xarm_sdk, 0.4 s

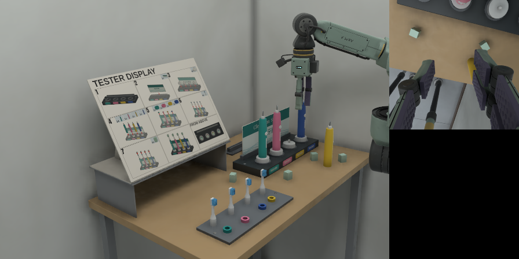R 576 -145 1082, 0 0 -100, 23 -97 0, 45. Base. Camera -83 1053 1442, 66 -69 -31, -73 -68 -4
arm.set_servo_cartesian([575.6, -145.1, 1081.6, -179.9, -0.2, 13.5])
arm.set_gripper_position(322)
base.move(0.0, 0.0, 0.0)

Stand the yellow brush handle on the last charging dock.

arm.set_servo_cartesian([566.8, -154.5, 1079.2, -179.7, -0.1, -5.0])
